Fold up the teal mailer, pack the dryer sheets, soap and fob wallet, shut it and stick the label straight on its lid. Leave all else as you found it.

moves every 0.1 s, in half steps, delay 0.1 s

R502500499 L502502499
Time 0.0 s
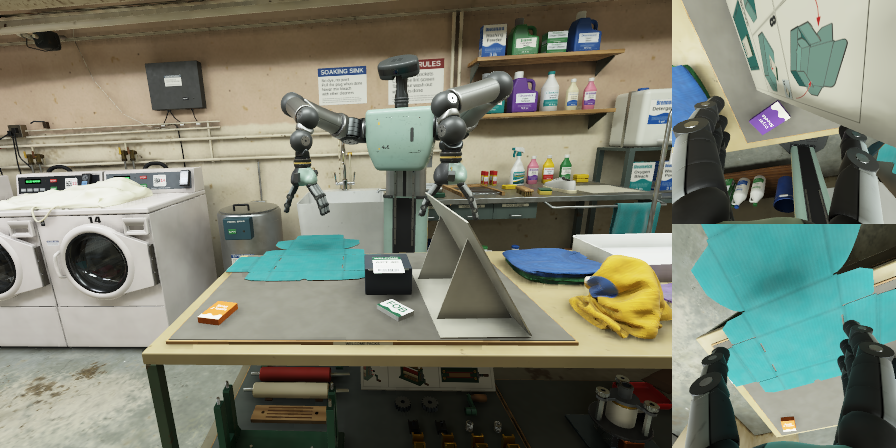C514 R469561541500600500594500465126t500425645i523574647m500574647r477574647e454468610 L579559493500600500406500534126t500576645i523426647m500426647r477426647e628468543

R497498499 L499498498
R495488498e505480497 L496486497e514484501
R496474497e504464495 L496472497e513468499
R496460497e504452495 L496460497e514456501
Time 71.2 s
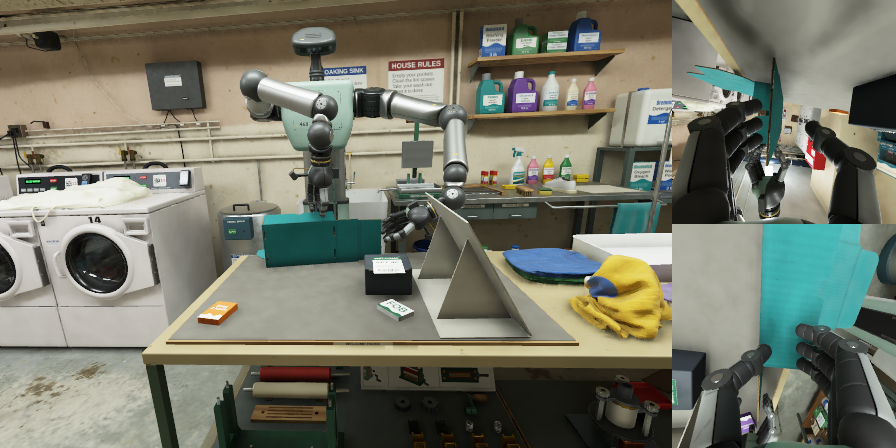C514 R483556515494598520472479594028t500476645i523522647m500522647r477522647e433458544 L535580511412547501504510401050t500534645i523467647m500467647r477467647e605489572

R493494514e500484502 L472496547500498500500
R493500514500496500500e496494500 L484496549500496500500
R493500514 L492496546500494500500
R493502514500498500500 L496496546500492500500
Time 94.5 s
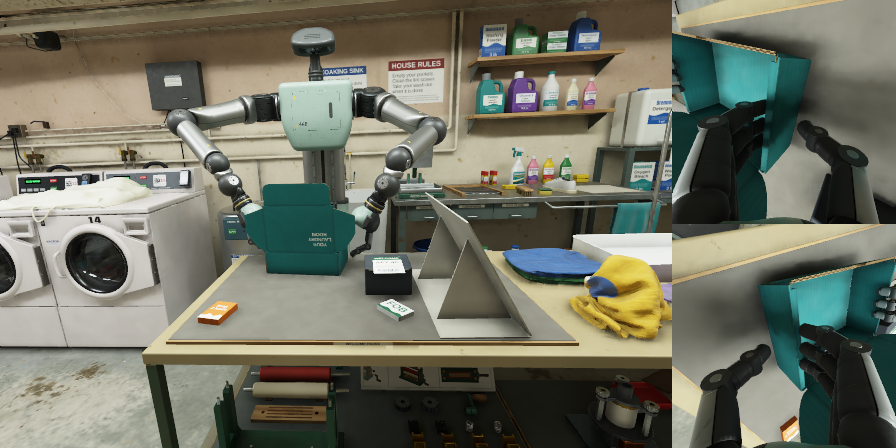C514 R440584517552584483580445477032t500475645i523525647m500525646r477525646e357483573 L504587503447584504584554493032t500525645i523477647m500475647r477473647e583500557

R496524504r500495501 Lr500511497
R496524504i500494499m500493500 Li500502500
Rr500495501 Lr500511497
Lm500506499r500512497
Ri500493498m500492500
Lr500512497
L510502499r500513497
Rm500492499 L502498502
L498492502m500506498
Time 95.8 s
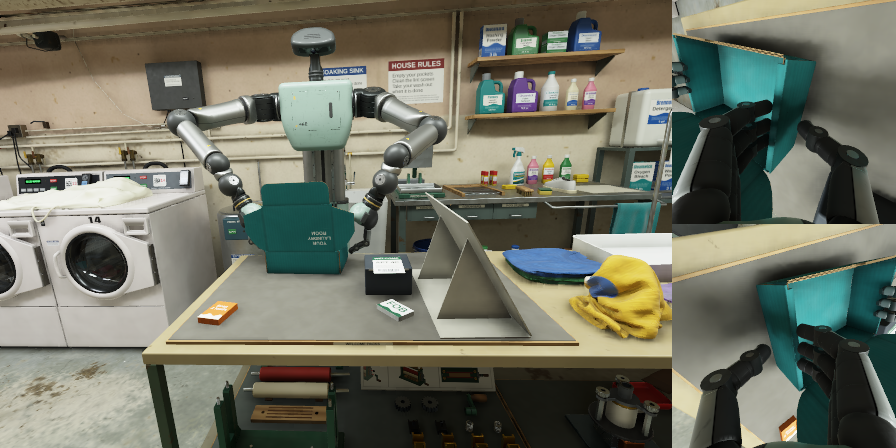C514 R441584517553583482580445477030t500475645i523522647m500523647r477522646e357483573 L503584504447585505584553493028t500525645i523478646m500479646r477478647e583498556

Rm500492498 L522508495
L518514495m500503499
L510522499m500499500
L506526500
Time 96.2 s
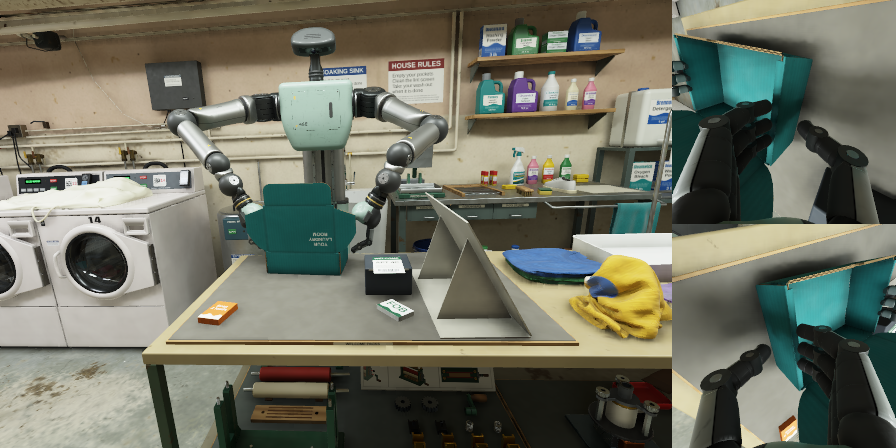C514 R441584517552583482580445477030t500475645i523522647m500523647r477523647e357483573 L505584503446584504584554492030t500525645i523477647m500478646r477478646e584498557

L506526500m500502500r500509497
Lr500510498
hold
Rr500497500 Lm500504500r500512499
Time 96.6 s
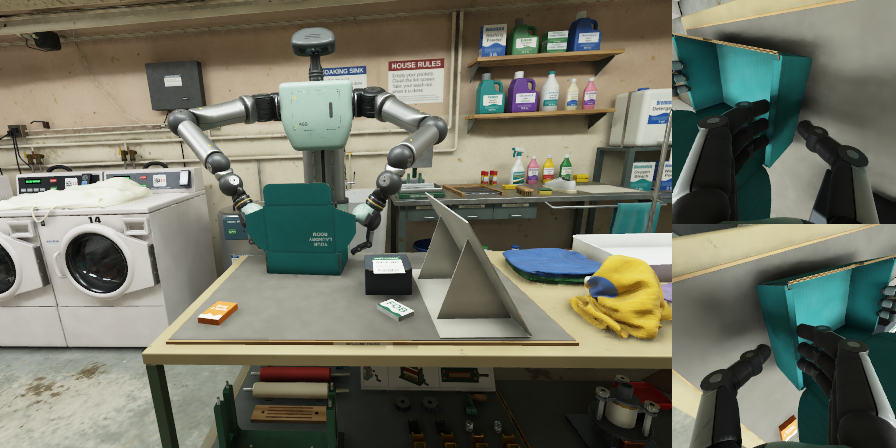C514 R441584517552583482580445477030t500475645i523522647m500523647r477523647e357483573 L505585503445584504583555492032t500525645i523476647m500475647r477475645e584499557

Ri500496498 Li500502499
L508518502m500506499
Rr500497501 L510516501r500515498
Ri500495499
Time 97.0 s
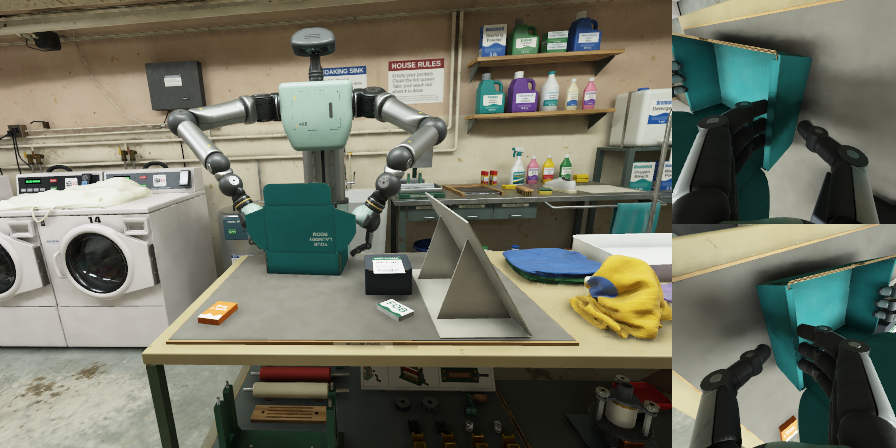C514 R441584517553583482580445477031t500475645i523523646m500524647r477523646e357483573 L504587503446584504584554492032t500525645i523476647m500475647r477474647e583500557

Li500502500m500506499r500515497
Rm500491498 Lr500516497
Lr500516496
Rm500490498 Lm500506498
Lr500516495
Ri500495500r500496502 Lm500506498
L502504502r500516494
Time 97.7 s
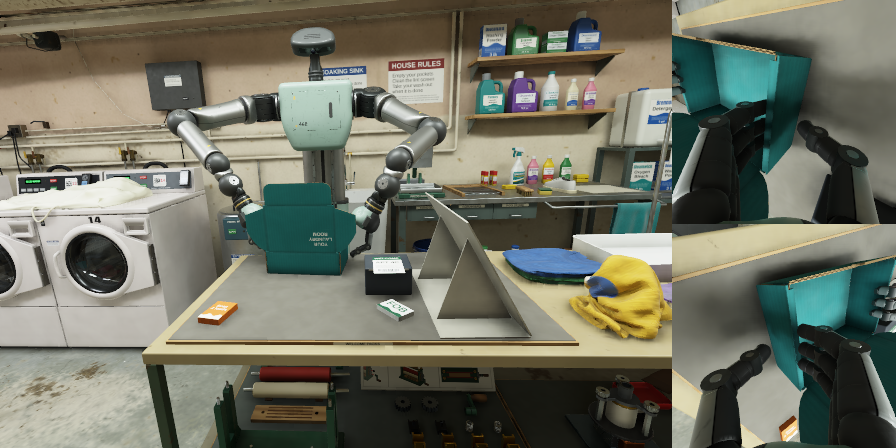C514 R441584517552583482580445477031t500475645i523523646m500524647r477524646e357483573 L504587503446584504584554492031t500525645i523477647m500477647r477476648e583500557

R494520506 L494494504
R494506506i500494499m500489498 L496464504i500499500m500505499
R492488504t500498500i500497499m500492498r500498501 L508434506t500502500i500497500m500500499r500510496e524464499
R482464501504500506500t500495500i500502499m500497498r500503500 L539430522496508494500t500505500i500494500m500492501r500504497
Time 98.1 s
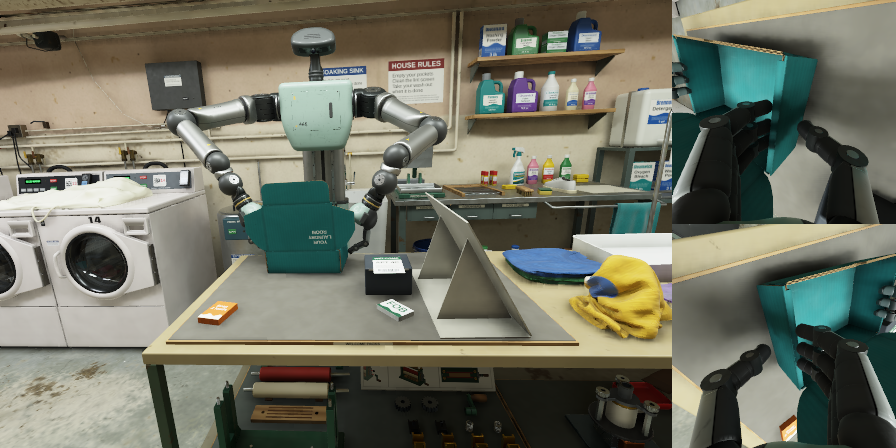C514 R440583517552584483581446476028t500475645i523522647m500521646r477522648e357482573 L502583504447585505584553493026t500525645i523478647m500481645r477481646e583499557

R464444496504502508500t500491500i500508499m500504499r500508499e488458505 L570448546494520490500t500508500i500491500m500487501r500497498
R419450488505506512500t500489500i500513499m500506498r500509498e479454517 L597462559491528488500t500511500i500489500m500485500r500494498
R377470476503512518500t500488500i500514499m500504498r500504497e475464523 L615472560489530485500t500512500i500493498m500487499r500494498
R372478468503510516500t500488500i500511500m500510500r500509499e479474525 L611476552489536485500t500512500i500493499m500489499r500486501
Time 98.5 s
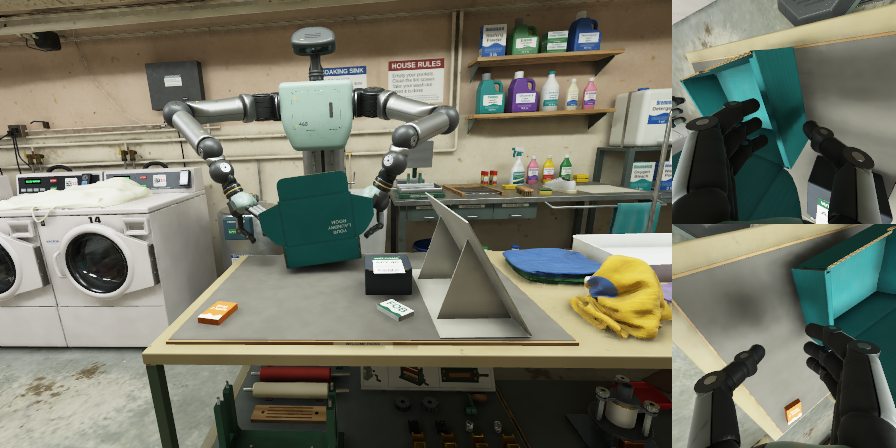C514 R429575514546588484583452473045t500467645i523533646m500530646r477535648e354475575 L518573513454589508586546477050t500533645i523465647m500465647r477474645e594490561

R374484464503510516500t500489500i500510500m500513500r500509499e489476513 L610486540489538485500t500512500i500490500m500490500r500482502
R376492456503512520500i500505501m500509501r500505500e500480496 L615494524487542483500m500495500
R385500454505514524500i500502500m500505500e515482479 L617500516487542483500
R387506446505516528500 L623502512487542481500i500499500r500497500
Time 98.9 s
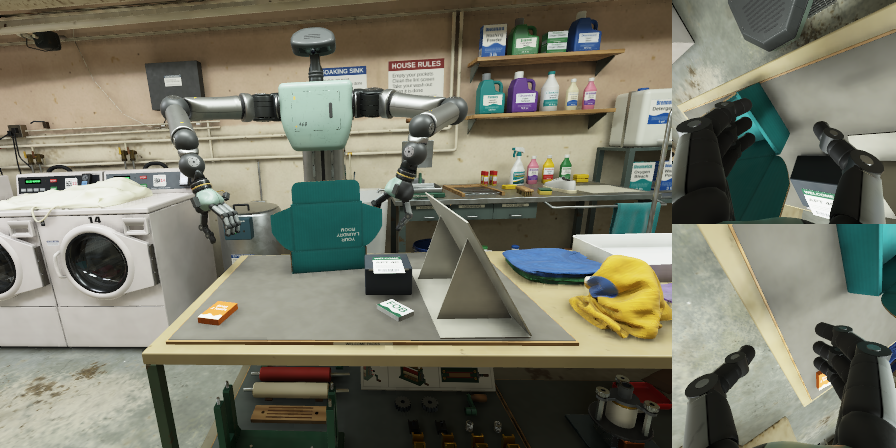C514 R402572505532593483586463465069t500456645i523544647m500542647r477544647e350470579 L542570521468594510579532448073t500545645i523455647m500455646r477457646e605482570

R389512442505516528500 L621506508487542481500
R393520437503516528500 L618510500487542483500
R400532431504516530500 L616514488487542483500
R430548427506518534500 L607520475487538483500
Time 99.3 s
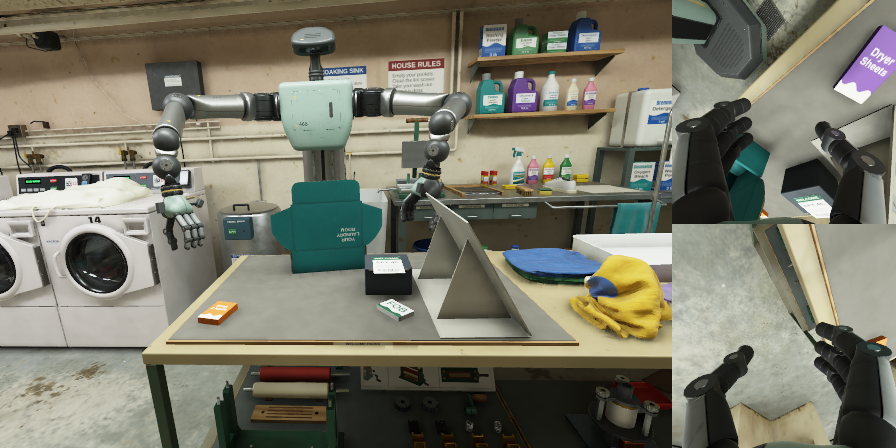C514 R377576492511598484587482454071t500455645i523544646m500544647r477544647e357469571 L568572521484598508562517424074t500546645i523455647m500455646r477455646e610478576

R462558430506518534500e625552407 L600528461487536483500
R490540454503512522500e597538439 L592536453487536485500
R501512484499504510500 L580544456489532485500
L549558475491518490500
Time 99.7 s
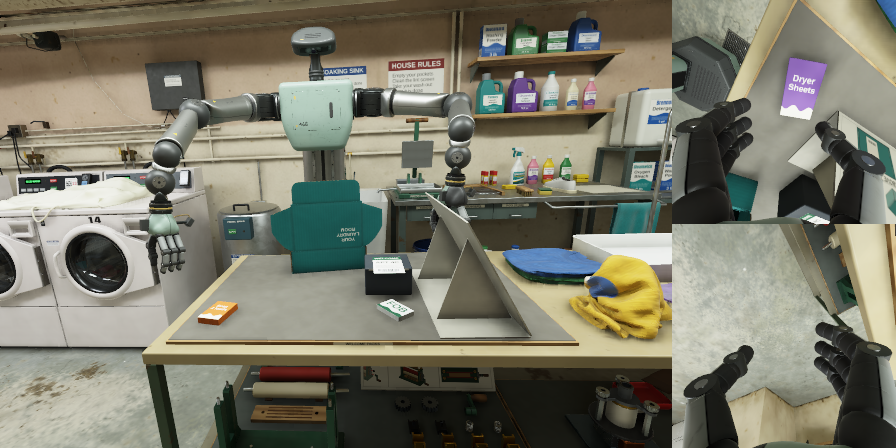C514 R369585479492599488583500445071t500455645i523544646m500544646r477544647e377477555 L590579512497600503540504409074t500547645i523455647m500455646r477455646e610478576

L516566493496506496500
L502546500
hold
hold
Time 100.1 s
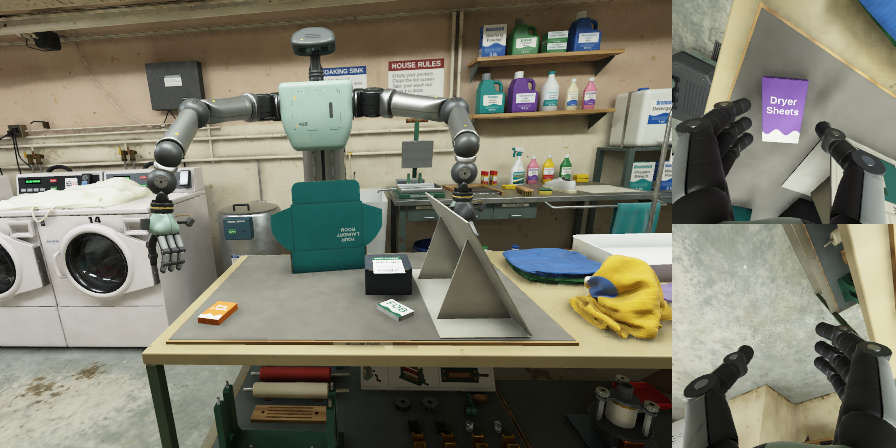C514 R369585480491599487583500445071t500455645i523544646m500544646r477544647e377476555 L595590509500600501535501406074t500547645i523455647m500455646r477455646e607483573

hold
L498498504
R498498504
R496498504 L496498504
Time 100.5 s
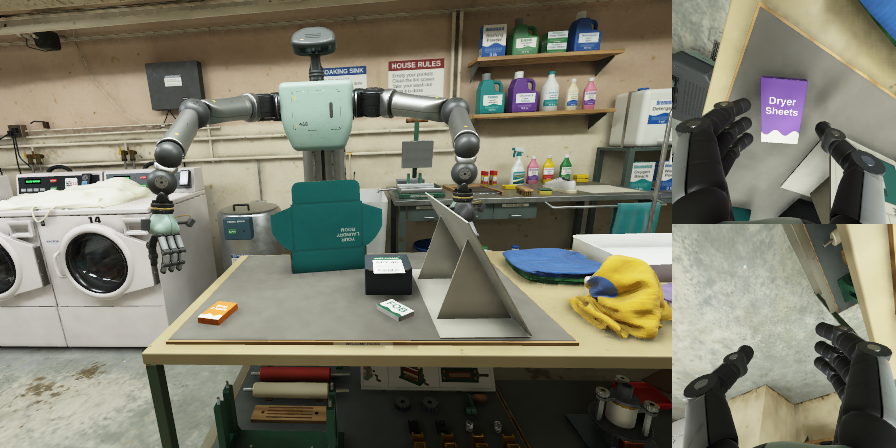C514 R370585480491599487583500445071t500455645i523544646m500544646r477544647e377476555 L595590509500600500535500406074t500547645i523455647m500455646r477455646e607483573

L494498504
R498500504
hold
hold
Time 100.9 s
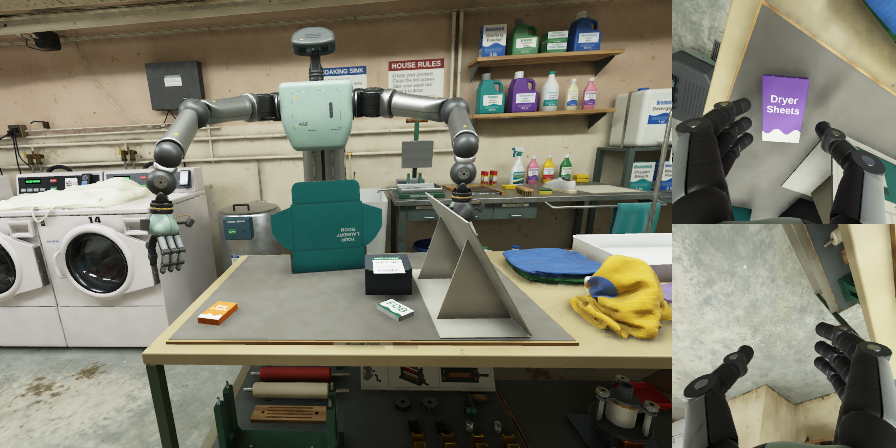C514 R369585480491599487583500445071t500455645i523544646m500544646r477544647e377476555 L594590509500600500535500406074t500547645i523455647m500455646r477455646e607483573

hold
L498498502
L494498500500502500500 B501500502
L490498497 B502500505
L486498495500504500500 B504499508
L482498493500504500500 B505499510
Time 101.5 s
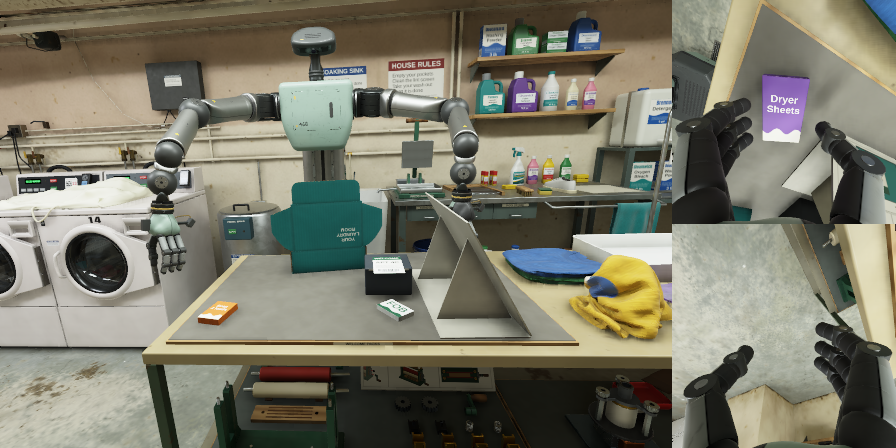C514 R371585478491599486584500446071t500455645i523544646m500544646r477544647e377476554 L594590509500600500535501406074t500547645i523455647m500455646r477455646e607483573

L478498493500504500500 B505499512
R498498504 L474498491500506500500 B506499514
L472498491498508500500 B507498517
L468498488498508500500 B508498519
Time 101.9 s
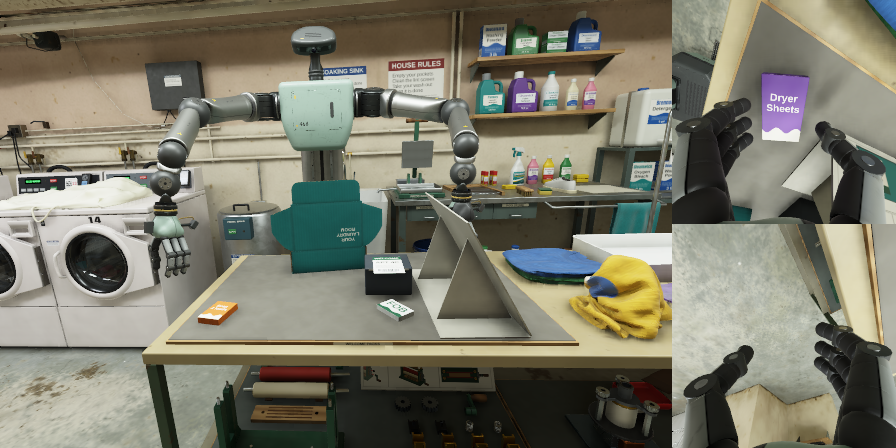C514 R376585472492599486586500449071t500455645i523544646m500544646r477544647e380476548 L594590509500600501535501406074t500547645i523455647m500455646r477455646e607483572

L464498486500508500500 B508498520
L462498485500508500500 B509498521
L463498485500508500500e477498469 B509498522
L461498486500510500500 B510498523
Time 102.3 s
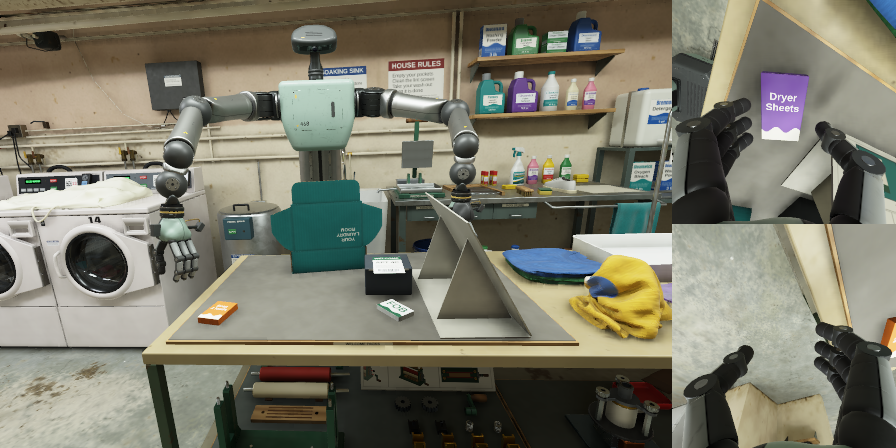C514 R386585462492599486589500454071t500455645i523544646m500544646r477544647e384476539 L594590509500600500535500406074t500547645i523455647m500455646r477455646e607484573

L461498483500510500500 B510498523
L457498484500510500500 B510499524
L462500482500510500500 B510500523
L466502484500510500500 B510500523
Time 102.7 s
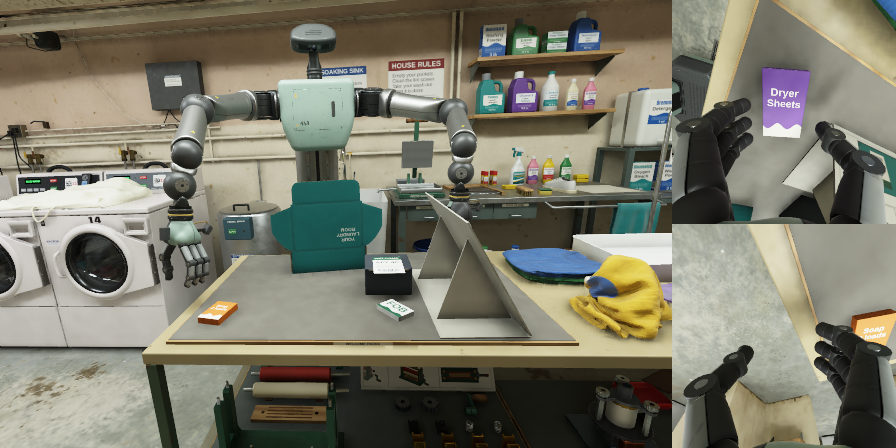C514 R397585452494599485592500461071t500455645i523544646m500544646r477544647e391477528 L592590508500600500534500406074t500547645i523455647m500455646r477455646e606484572

L470504486500508500500 B510500523
L470504485500508500500 B509500523
L472504485500508502500 B508500521
L474504485500506502500 B508500520
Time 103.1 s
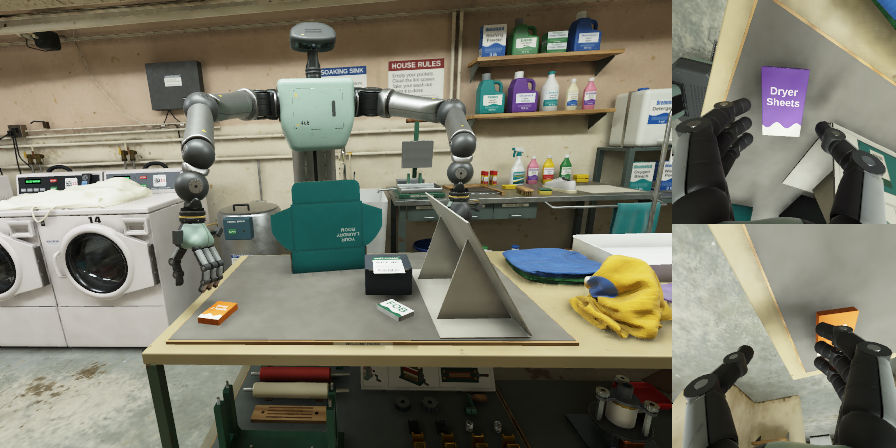C514 R409585443495599485594500467071t500455645i523544646m500544646r477544647e399477518 L592590508500600500534500406074t500547645i523455647m500455646r477455646e606485571

L478504487500506500500 B507501518
L483506486500506500500 B505501515
L485506486500506500500 B504500513
L488506491 B503499510
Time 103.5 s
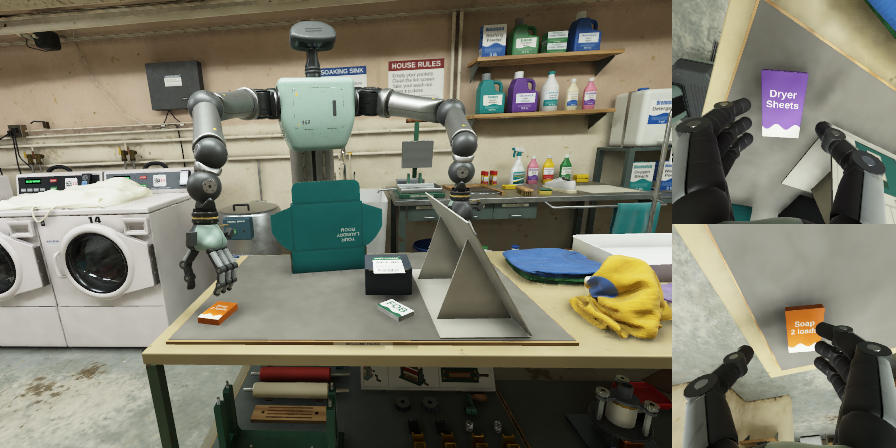C514 R419585437496599484596500472071t500455645i523544646m500544646r477544647e406477511 L593589509500600500535500406074t500547645i523455647m500455646r477455646e607486572

L492506492500502500500 B502498507
L496506493 B501498505
hold
hold
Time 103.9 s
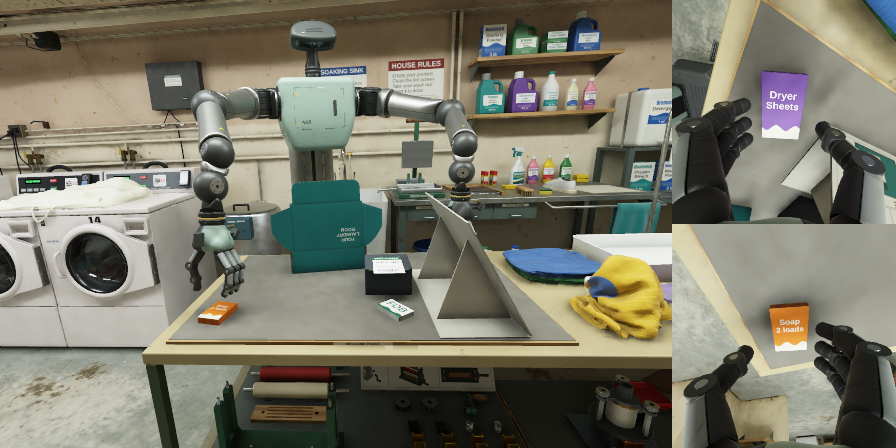C514 R423585435496599484596500474071t500455645i523544646m500544646r477544647e410477508 L593589509500600500535500406074t500547645i523455647m500455646r477455646e607486572

hold
hold
hold
hold
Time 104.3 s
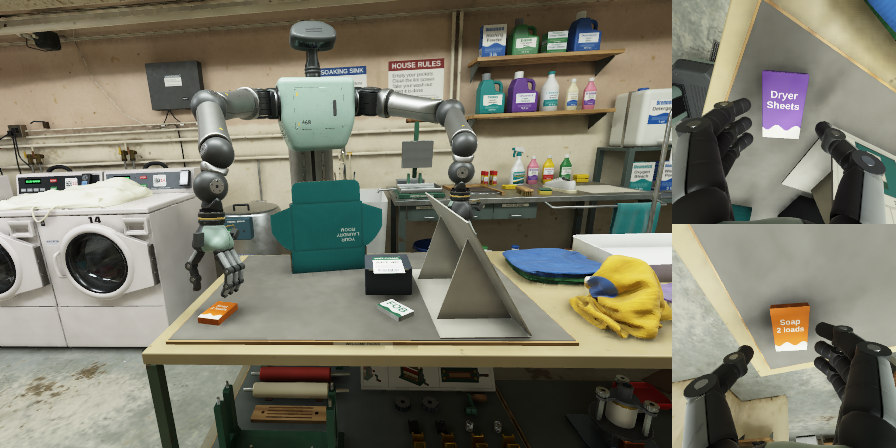C514 R422585435496599484596500473071t500455645i523544646m500544646r477544647e410477508 L593589509500600500535500406074t500547645i523455647m500455646r477455646e607486572

R508524494 L506526500
R513544489 L509546505
R513548489502500501500 L508550502
R509542490 L507540498t500498500i500502500m500502500r500502500
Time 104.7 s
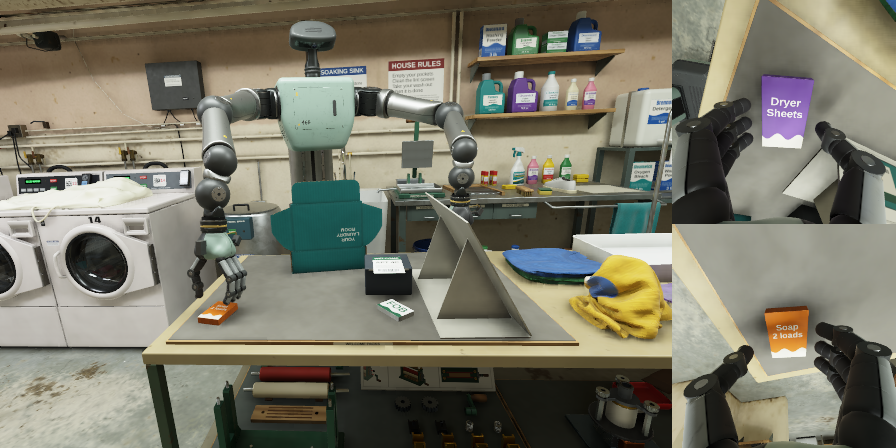C514 R424590434496599485596500473071t500455645i523544646m500544646r477544647e414481508 L594595510500600500535500406074t500547645i523455647m500455646r477455646e606488572

R504538493 L502524499t500495500i500505500m500505500r500505500
R502532494
R502518494 Lt500495500i500505500m500505500r500505500
Lt500495500i500505500m500505500r500505500
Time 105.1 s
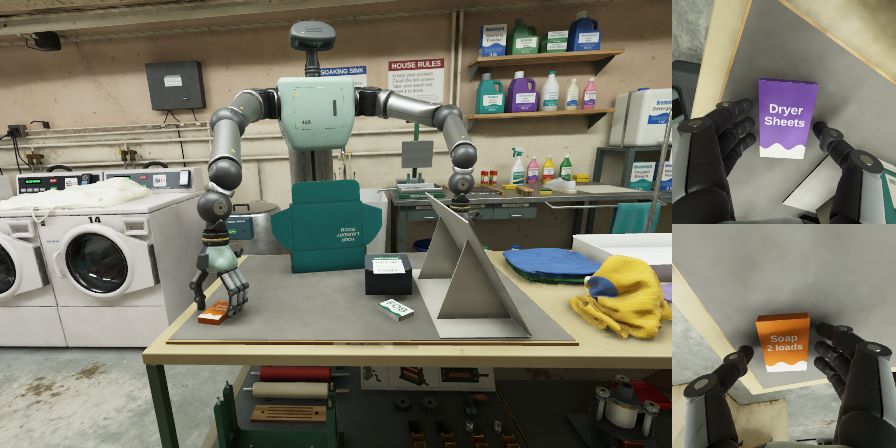C514 R424597433496599485596500473071t500455645i523544646m500544646r477544647e422489509 L594598510500600500535500406067t500543645i523457647m500459646r477459646e605491571

Lt500495500i500505500m500505500r500505500
Rt500502500i500498500m500498500r500499500 Lt500495500i500505500m500505500r500505500
Rt500505500i500495500m500495500r500495500 Lt500495500i500505500m500505500r500505500
Ri500495500 Lt500495500i500505500m500505500r500505500
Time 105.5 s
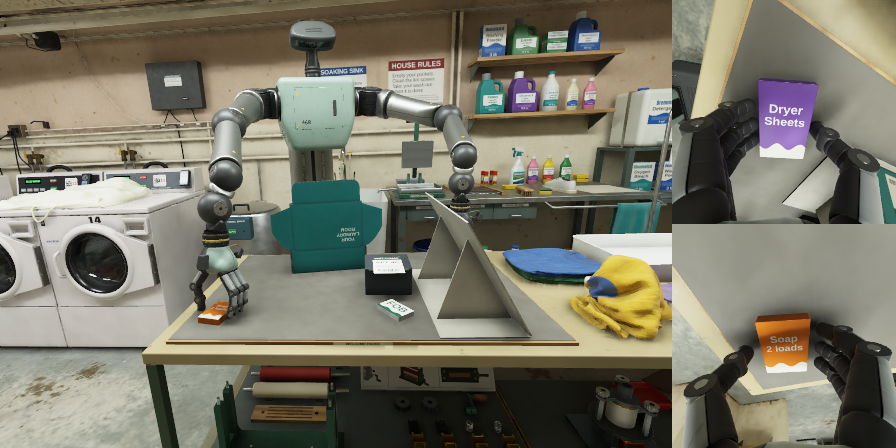C514 R424597433496599485596500473070t500455645i523543646m500543646r477544647e422490509 L594598510500600500535500406057t500538645i523460647m500464646r477464646e605491571

Rt500505500i500495500m500495500r500495500 Lt500501500i500505500m500500501r500499500
Rt500505500i500495500m500495500r500495500 Lt500501500i500505500m500499500r500499500
Rt500505500i500495500m500495500r500495500 Li500505500
Rt500505500i500495500m500495500r500495500 Li500505500
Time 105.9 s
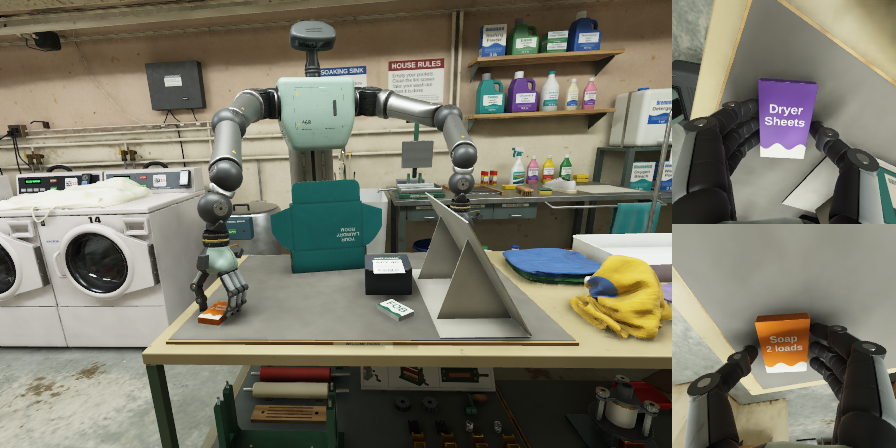C514 R424597433496599485596500473058t500461645i523537646m500537647r477538647e422490509 L594598510500600500535500406057t500539645i523464647m500464647r477464647e605491571

Rt500505500i500495500m500495500r500495500 Li500505500
Rt500505500i500495500m500495500r500495500 Li500505500
Rt500500499i500499500m500499500r500494500 Lt500498500i500501500m500501500r500501500
Rt500502500r500499500 Lt500493500i500503500m500503500r500503500
Rt500507499i500498499m500498499r500498499 Lt500490498i500505499m500505499r500505499
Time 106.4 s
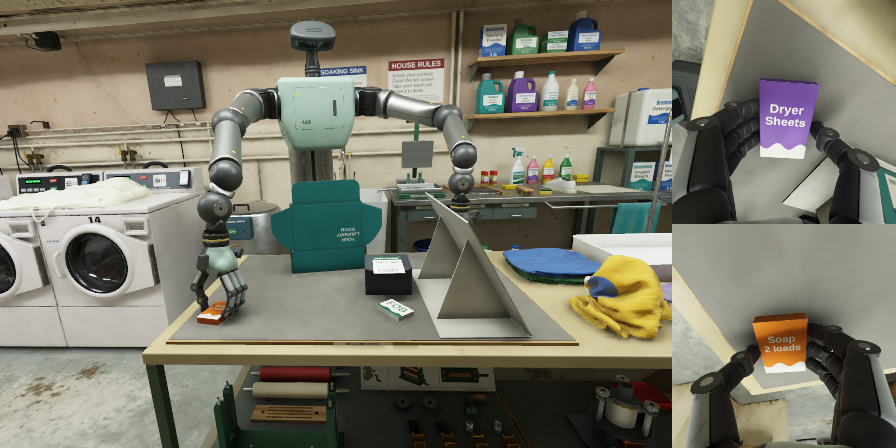C514 R424597433496599485596500473052t500463645i523533647m500533647r477533647e422490509 L594598510500600500535500406057t500539645i523465647m500464647r477464647e605491571

Rt500511498i500496499m500495499r500497499 Lt500490498r500505499
Rt500512498i500495499r500496499 Lt500490498i500507499m500506499r500506499
Rm500494499r500495499 L503502497
Ri500494499 L503480497i500508499r500506499
R502500499r500494499 L505452497i500507499
